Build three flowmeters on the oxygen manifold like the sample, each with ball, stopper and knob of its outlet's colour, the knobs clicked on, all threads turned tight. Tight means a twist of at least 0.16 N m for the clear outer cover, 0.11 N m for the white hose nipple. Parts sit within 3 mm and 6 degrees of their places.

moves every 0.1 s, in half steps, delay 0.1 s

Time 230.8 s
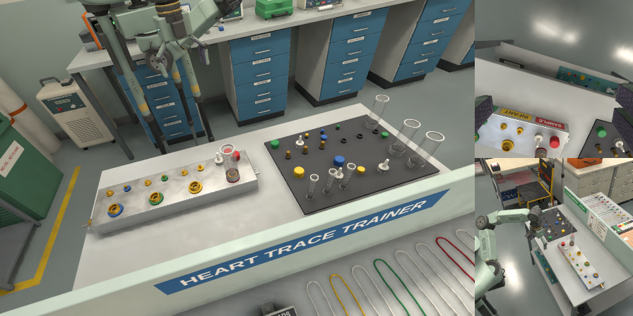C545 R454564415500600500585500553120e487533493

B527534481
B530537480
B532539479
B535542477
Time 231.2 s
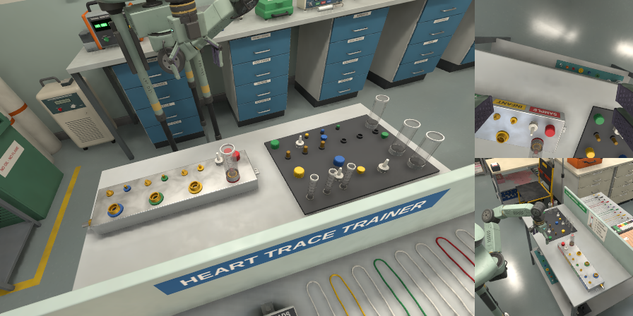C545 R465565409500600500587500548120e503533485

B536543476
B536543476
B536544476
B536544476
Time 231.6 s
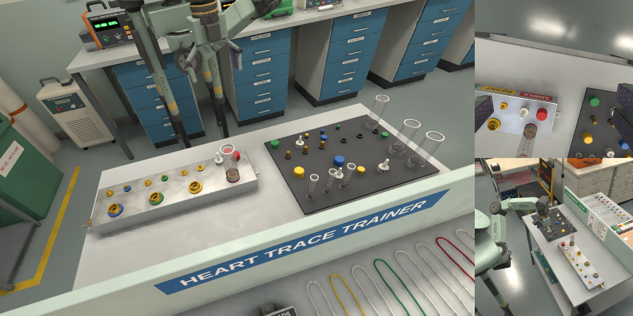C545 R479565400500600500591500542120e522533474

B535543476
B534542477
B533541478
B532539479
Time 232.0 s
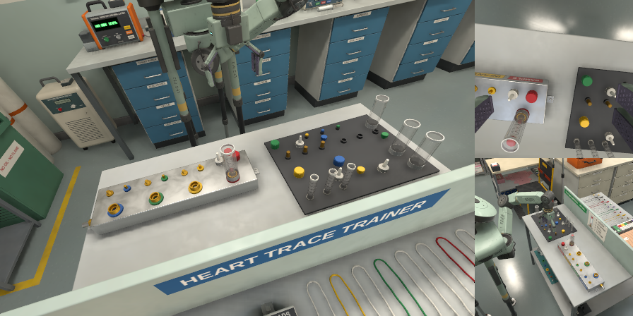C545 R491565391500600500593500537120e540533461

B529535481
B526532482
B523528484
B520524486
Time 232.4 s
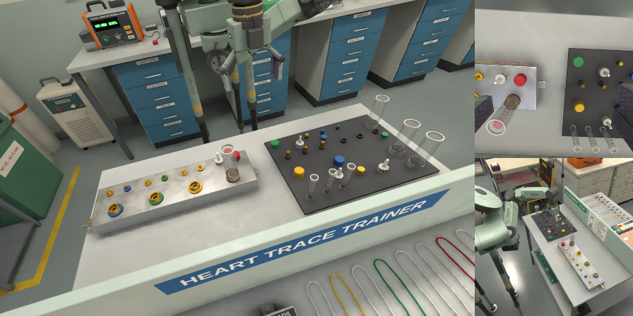C545 R504565381500600500595500530120e555533449

B517521488
B513517491
B509512494
B505507497
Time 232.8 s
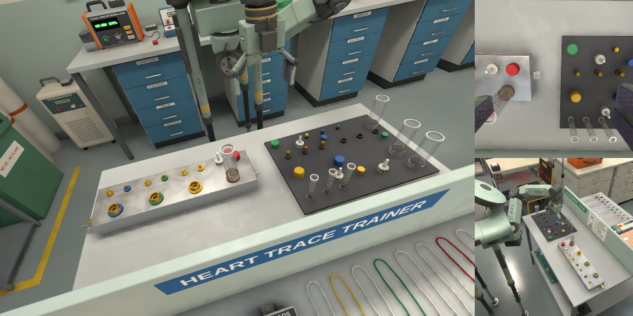C545 R510565375500600500596500527120e563533441

hold
hold
hold
hold
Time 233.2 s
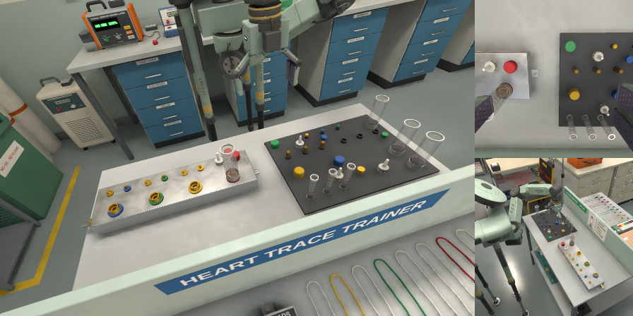C545 R511565374500600500596500527120e565534440

hold
E497505
E486524
E472549
E463565
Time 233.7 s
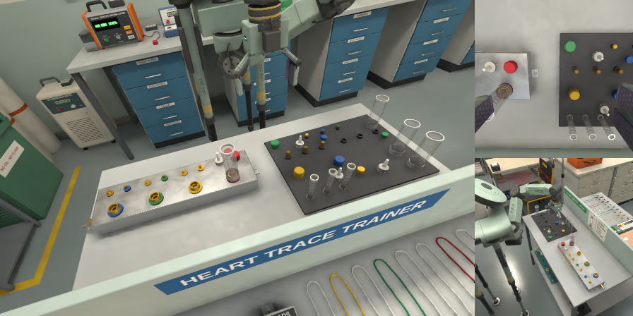C545 R511565374500600500596500527120e565533440

E466559
hold
hold
hold
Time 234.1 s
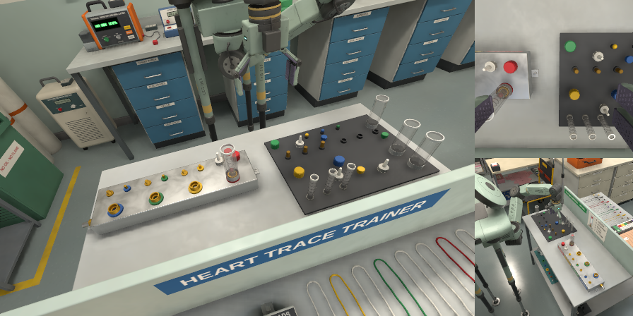C545 R511565374500600500596500527120e565533440

hold
hold
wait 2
R502500500500500500460
R506504499500500500460
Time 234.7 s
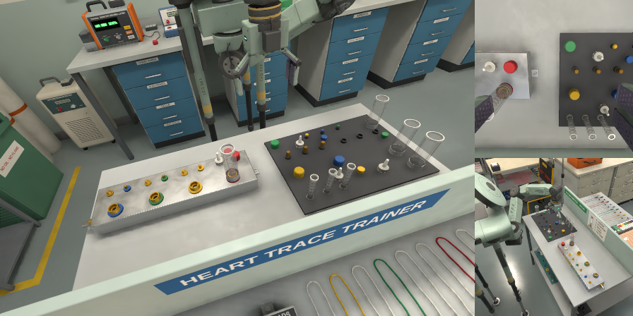C545 R511565374500600500596500527120e565533440

R512520498500500500460
R520540499500500500460
R529564498500500500460
R533584497500500500460
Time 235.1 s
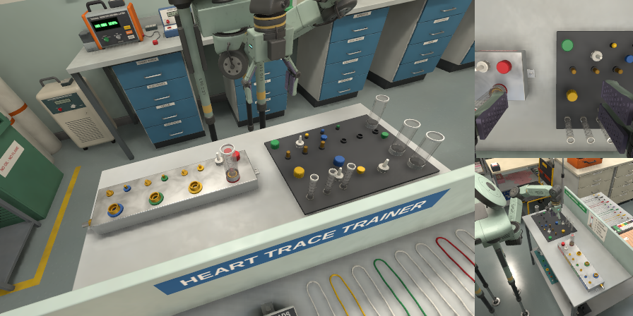C545 R513569374500600500596500527098e567536441

R535594497500500500460e525548520
R535592497500500500460
R535592497500500500460
R533592497500500500463
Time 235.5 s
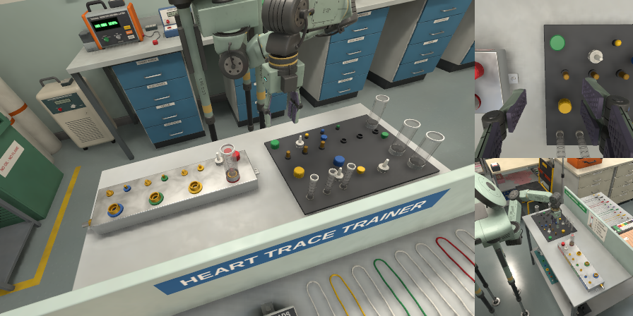C545 R521590373500600500596500527056e572547444

R529584498
R522576499
R514556498
R508536499
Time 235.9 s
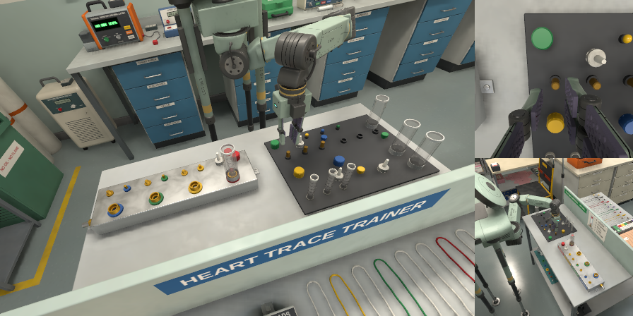C545 R526605373500600501596500527025e576557447

R504516501
hold
R500500500
hold
R500502500
R498512498
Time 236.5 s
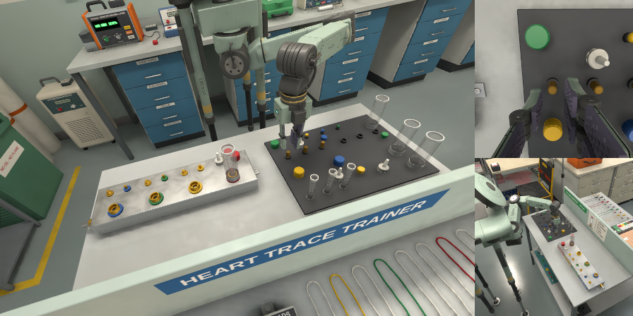C545 R527610373500600500596500526024e576560448

R496524497
R496530497
R498526498498500500500
R498520498
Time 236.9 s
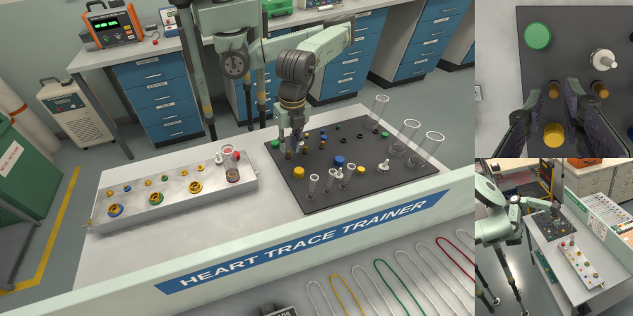C545 R527614373500600501596500527024e577562447

R500514500
hold
R500502500
R500500500500500500476
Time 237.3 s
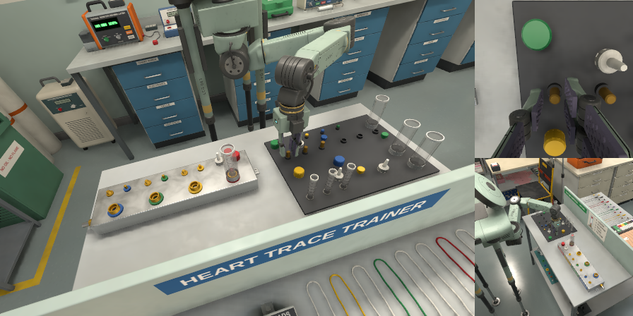C545 R527617372500600500596500527024e577563448

hold
hold
hold
hold
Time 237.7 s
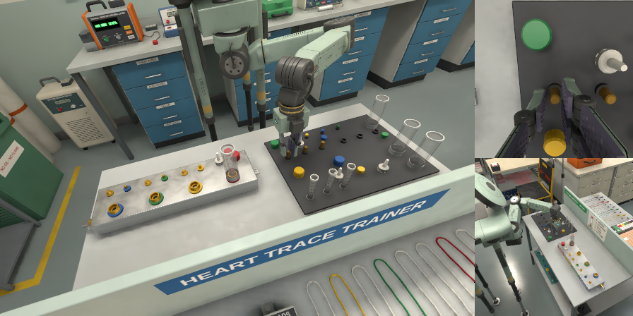C545 R527617372500600500596500527013e577563447

hold
hold
hold
hold
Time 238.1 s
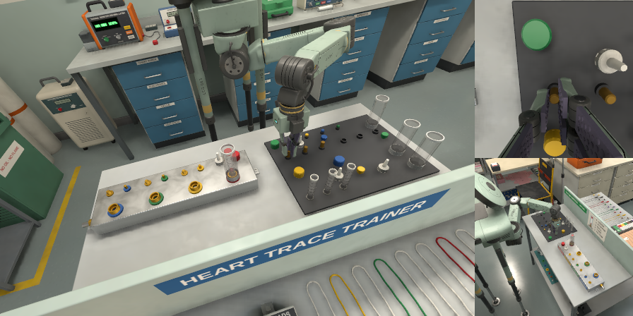C545 R527617372500600500596500527009e577563447

hold
R500486500
R496468497
R485444494
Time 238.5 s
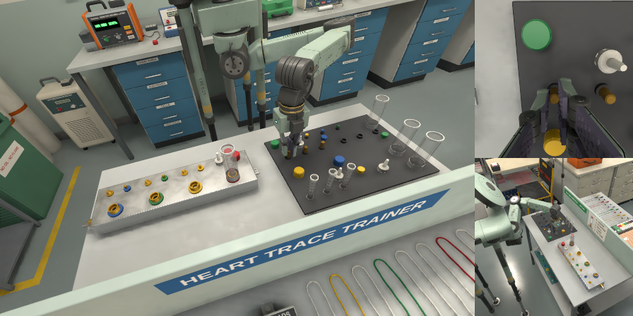C545 R527617372500600500596500527009e577563448

R471428490e484450473
R450422482e478444456
R433424476
R422428470
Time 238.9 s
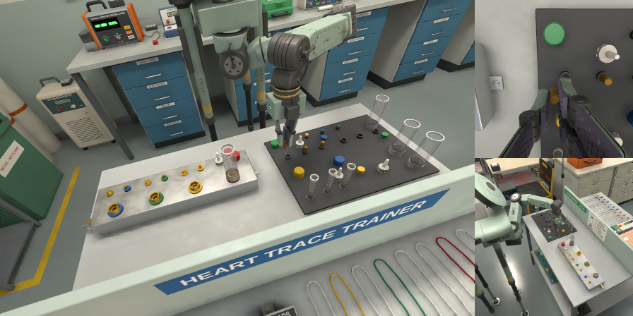C545 R521603370500600500596500527009e574554442

R420430469
R416428469
R416430467
R416434467
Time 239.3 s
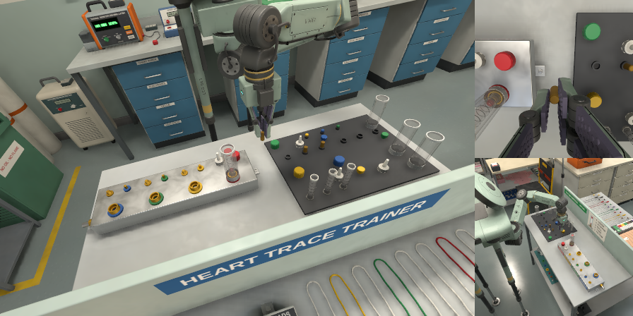C545 R504588364500600500596500527009e566543427

R416440469e444470429
R408458466e442488418
R404482463
R401506461
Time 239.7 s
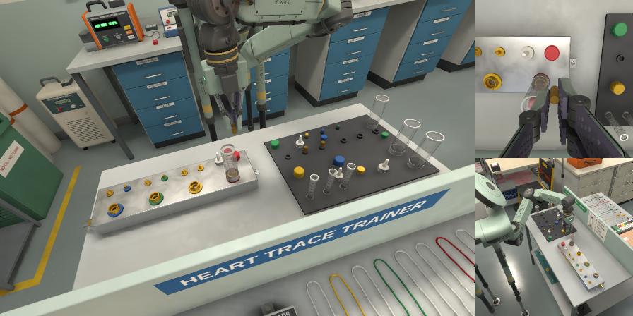C545 R489576358500600500596500527009e554537412

R401520462e433512423
R401530462e432530419
R397536460
R397534460
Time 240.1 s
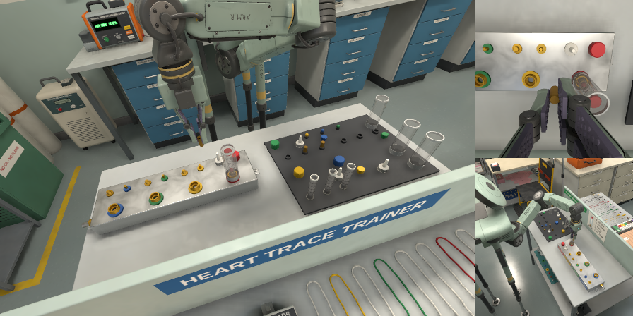C545 R465578349500600500596499527009e539538395

R397534460
R399534460
R397534458
R399532460
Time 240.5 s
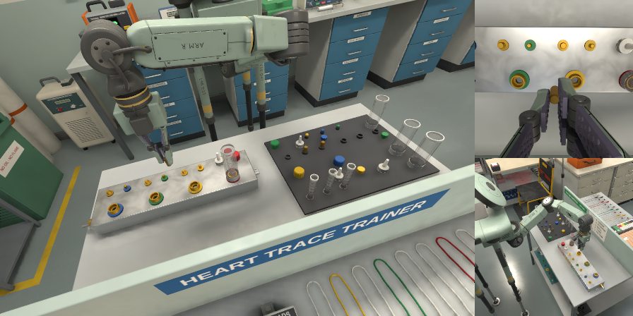C545 R446584342501600500596499527009e521541383

R401534461
R399534460
R401534461
R408536464
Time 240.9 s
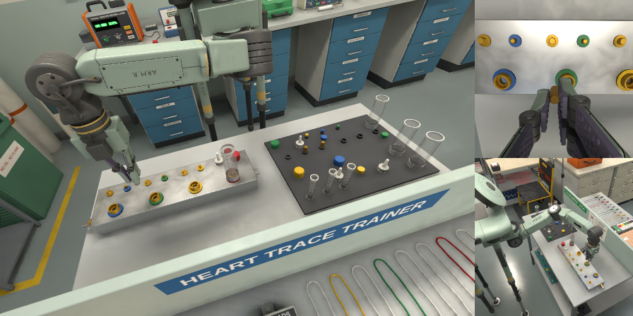C545 R422592333500600501596499527009e500545375

R424538468
R449534476
R472524486
R491514493
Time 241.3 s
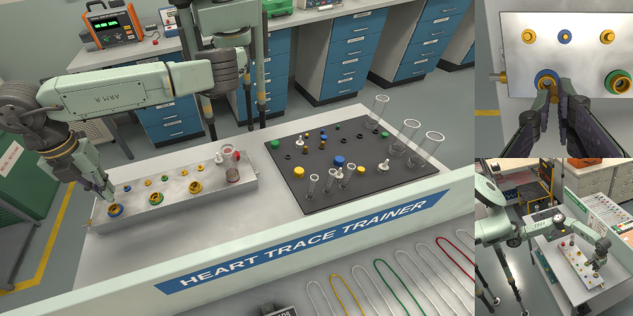C545 R406599327500600500596500527009e482550373

hold
hold
hold
R498516498500500502500
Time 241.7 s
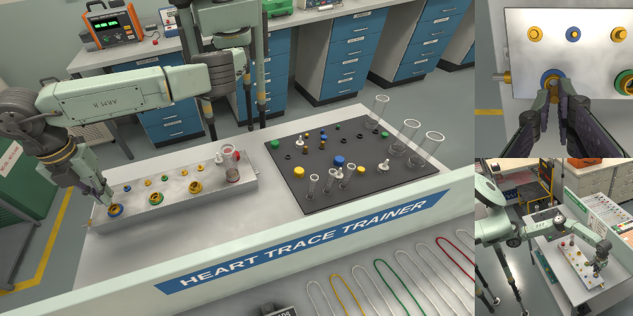C545 R404600326500600500596500527009e481551372

R498530498499500504500
R500532500
R500522500
R500516500
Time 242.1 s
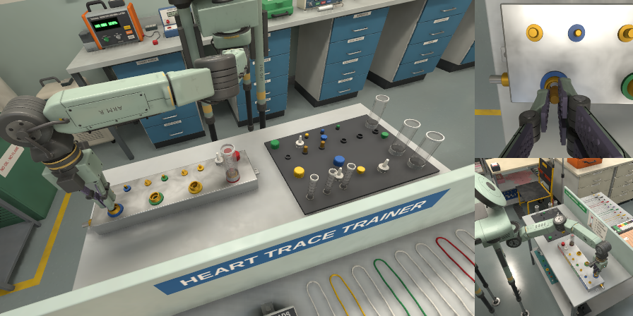C545 R404605326498600499596502527009e483554372

R500516500
R500516500
R500516500
R500516500
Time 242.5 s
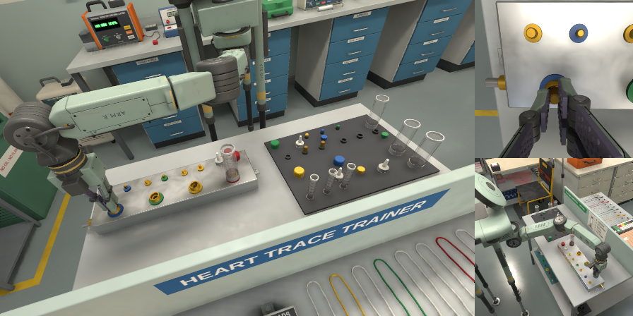C545 R404608326498600499596502527009e483555371

R500516500502500500500
R500518500
R500516500
R500510500
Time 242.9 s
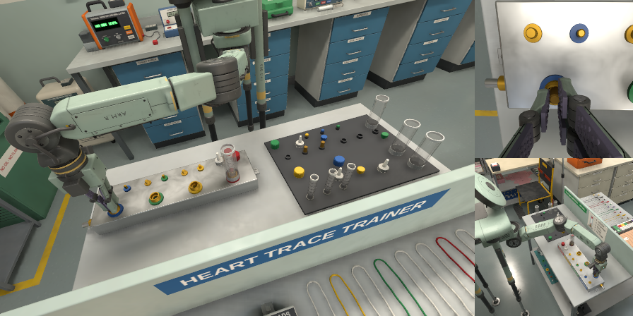C545 R404608326498600499596502527009e483555371

R500504500
R500502500
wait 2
R500502500500500500511
hold
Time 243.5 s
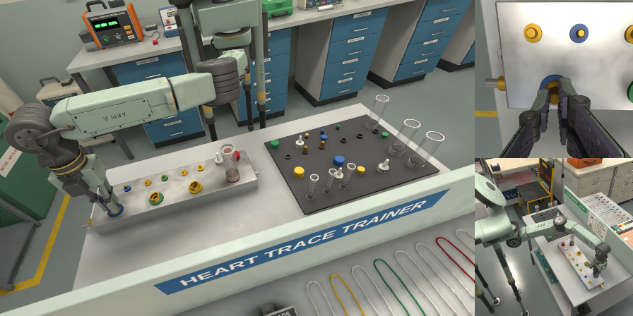C545 R404608326498600500596502527009e483555371

hold
hold
hold
hold
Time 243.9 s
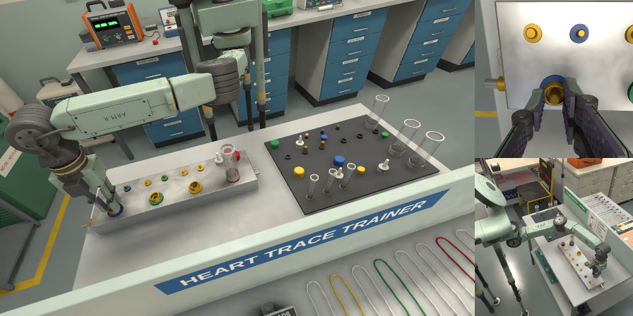C545 R404608326498600500596502527020e483555371

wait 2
R502486500
R508472503
R523454508
R542446515500500500504
R567450524
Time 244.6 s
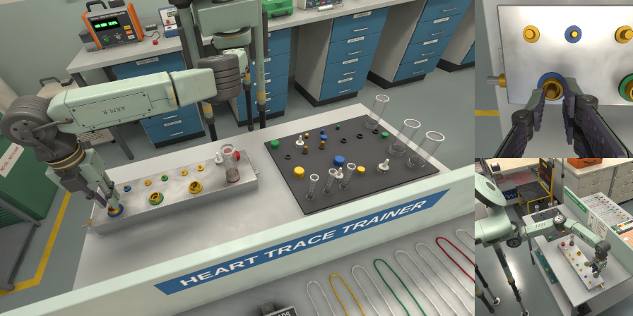C545 R405605326498600500596502527020e485553372

R586458531
R598466535
R601468538
R601470540502500498500
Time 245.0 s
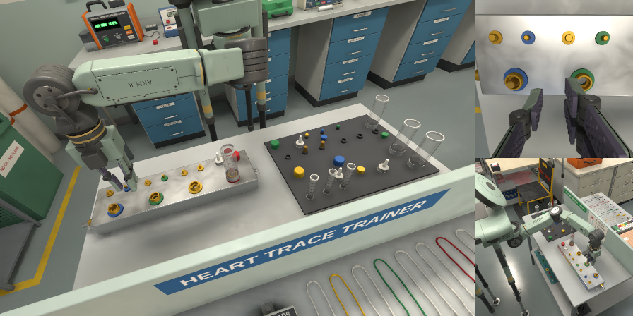C545 R423594332498600499596502527024e503547375

R601470538e591476540
R603468538
R605468538
R601470538
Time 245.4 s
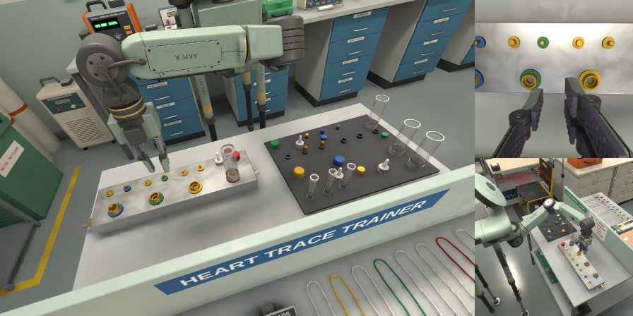C545 R444587340498600499596502527024e523542383

R601472538
R603474538
R605478538502500498500
R605486538
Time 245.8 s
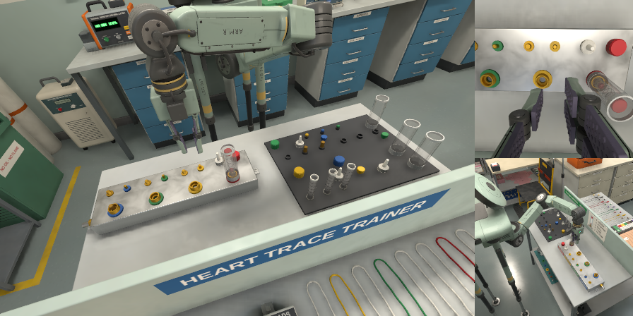C545 R462582347498600499596502527024e541541395

R607492539
R606502536
R602512536e562522572
R598528535
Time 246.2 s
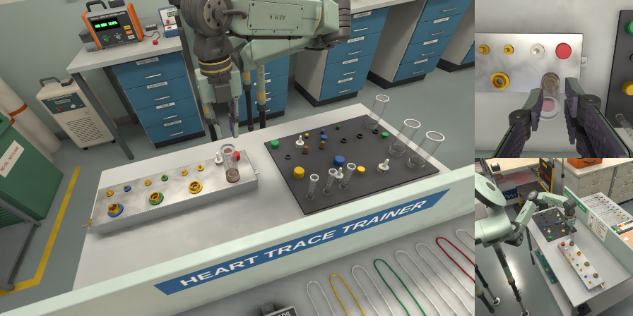C545 R487579356498600499596502527024e557544409

R596542535500500498500e554520585
R592550534e545512590
R592552534e541522587
R594556535502500498500e535520588
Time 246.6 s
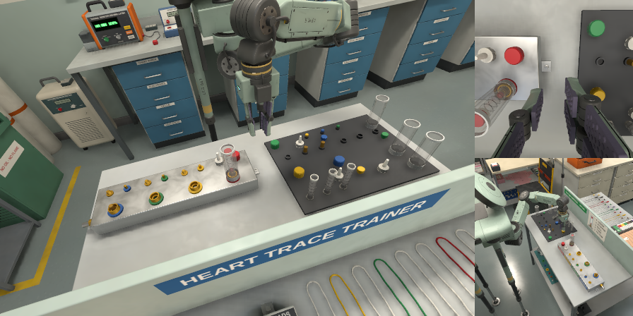C545 R507587364499600499596501527024e568549427

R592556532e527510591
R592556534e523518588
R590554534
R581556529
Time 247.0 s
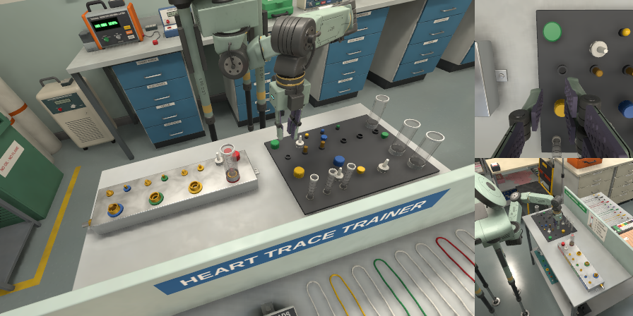C545 R526599371499600500596501527024e575553446

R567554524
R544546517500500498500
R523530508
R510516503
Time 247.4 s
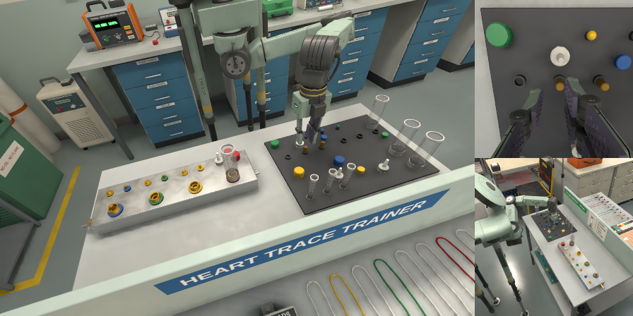C545 R540610376499600500596501527024e578562457

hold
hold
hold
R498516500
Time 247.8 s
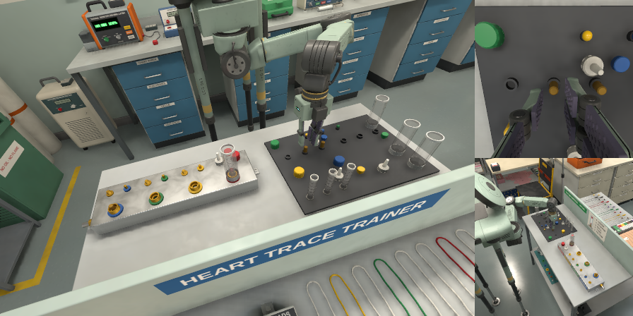C545 R541612377500600500596500527024e578563458

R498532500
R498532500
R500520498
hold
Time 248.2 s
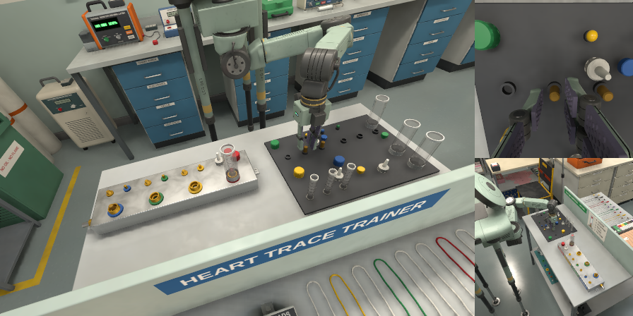C545 R541617376500600500596500527024e578565458

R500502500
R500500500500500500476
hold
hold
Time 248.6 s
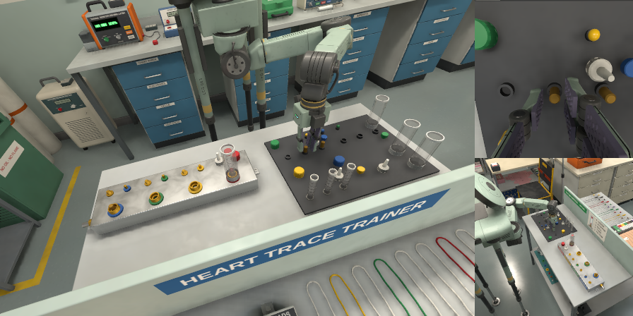C545 R541618376500600500596500527023e578566458

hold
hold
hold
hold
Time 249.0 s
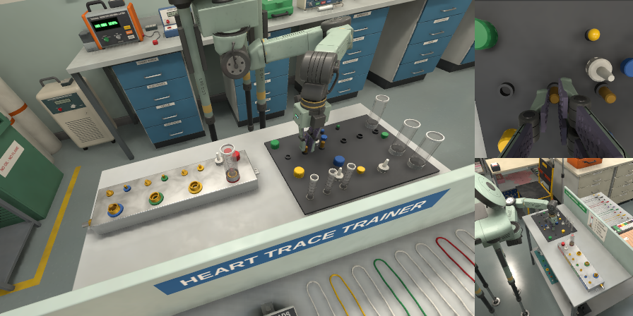C545 R541618376500600500596500527010e578566458

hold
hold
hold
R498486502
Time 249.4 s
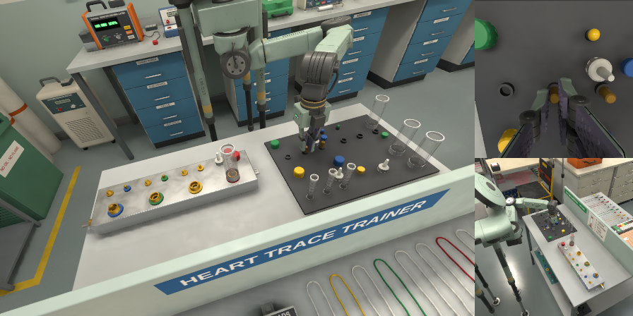C545 R541617376500600500596500527009e578566458

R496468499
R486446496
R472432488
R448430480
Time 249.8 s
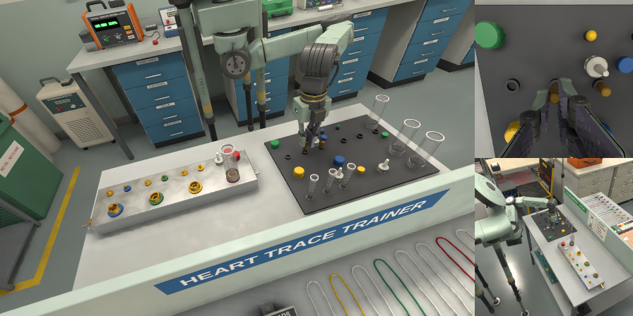C545 R540611376500600500596500527009e578563457

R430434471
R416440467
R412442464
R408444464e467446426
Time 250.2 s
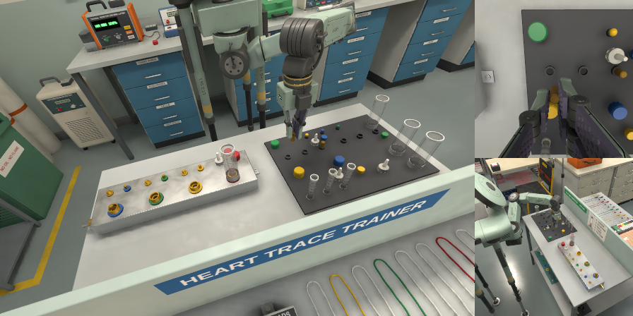C545 R527597371500600500596500527009e574553445

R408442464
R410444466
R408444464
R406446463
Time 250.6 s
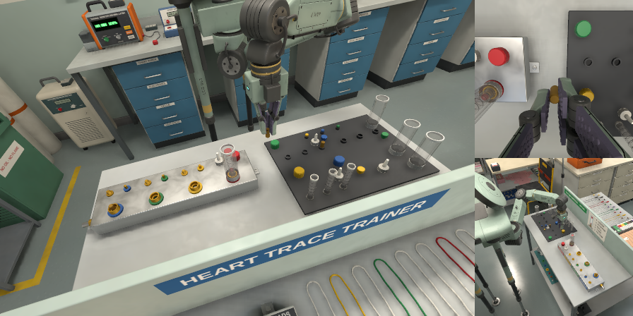C545 R508585363500600501596499527009e566542429

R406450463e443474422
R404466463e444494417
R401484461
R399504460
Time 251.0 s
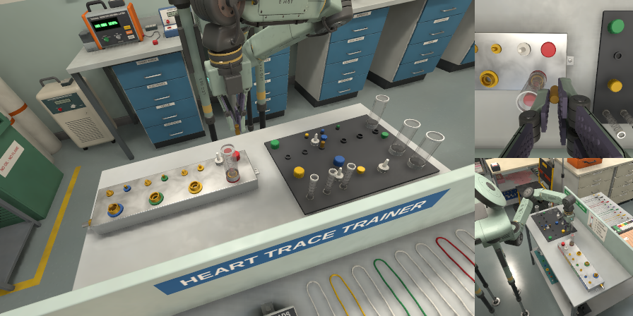C545 R488575356500600500596500527009e554536413

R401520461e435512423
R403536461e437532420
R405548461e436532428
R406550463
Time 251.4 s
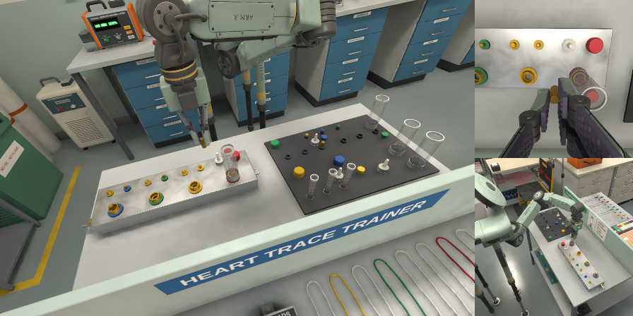C545 R469577348501600501596499527009e540538395

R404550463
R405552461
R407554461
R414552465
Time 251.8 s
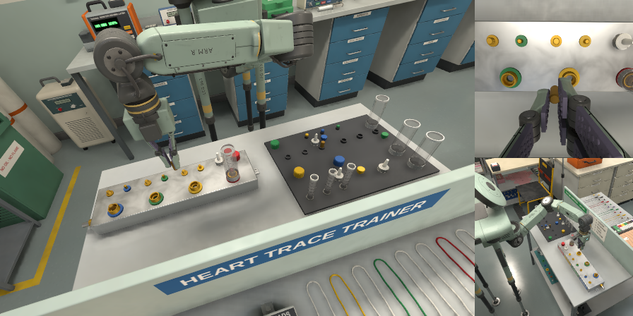C545 R447589340501600501596499527009e524542383

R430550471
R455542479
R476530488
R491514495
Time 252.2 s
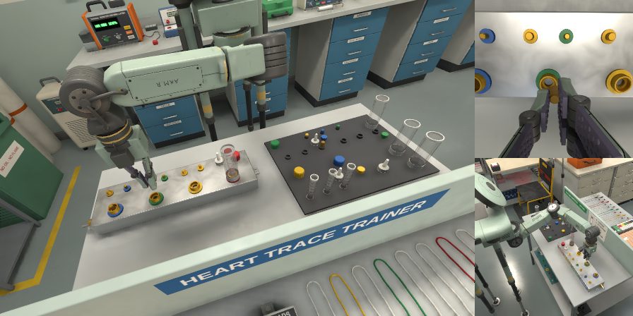C545 R433598334501600501596499527009e511548376

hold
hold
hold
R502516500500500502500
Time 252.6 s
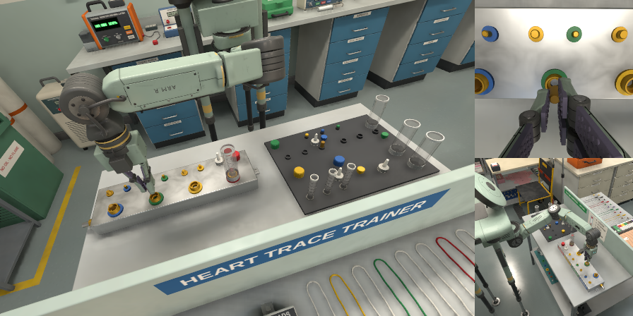C545 R431600333500600500596500527009e510549376

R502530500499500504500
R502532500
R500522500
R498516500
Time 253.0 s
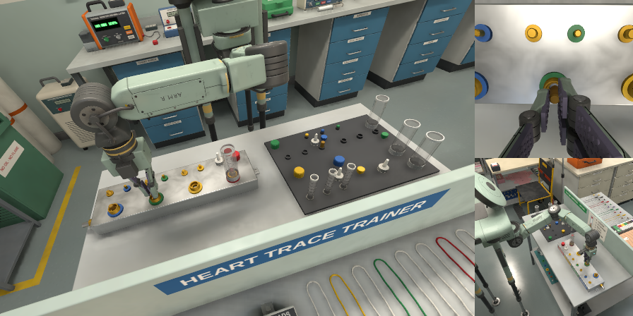C545 R431606333498600500596502527009e512551375

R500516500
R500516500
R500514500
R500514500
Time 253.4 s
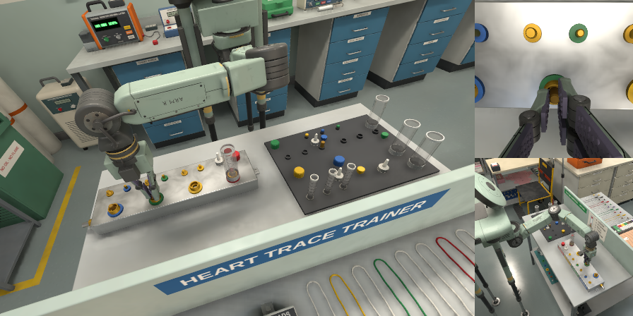C545 R431608333498600500596502527009e512552375

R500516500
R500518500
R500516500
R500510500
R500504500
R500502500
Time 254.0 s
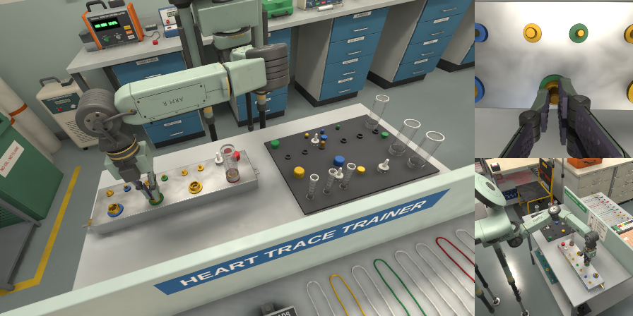C545 R431608333498600500596502527009e512552375

hold
hold
R500502500500500500511
hold
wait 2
